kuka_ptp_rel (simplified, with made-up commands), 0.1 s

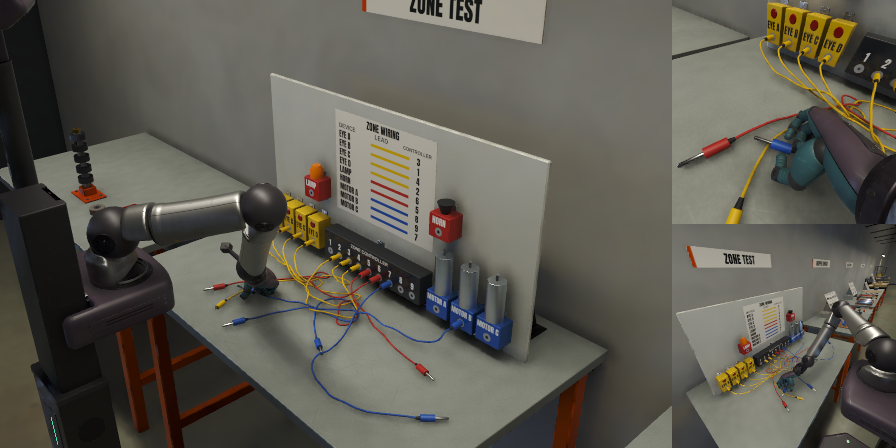R joints 47 78 40 115 -26 -14 -19, 457 99 -3, -13 45 -88, 96 29 1, 14, tips 17 27 106, 17 67 108, 6 44 74, -10 40 66, -21 39 60. Torso joints 800. Base. Camera -447 -1404 1077, 56 69 -45, 77 -64 -2

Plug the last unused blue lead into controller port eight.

GRIP(6.6)
SET_thumb({thumb_x 0.1, thumb_y 2.6, thumb_z -0.1})
SET_index({index_x 0.7, index_y -2.5, index_z 0.0})
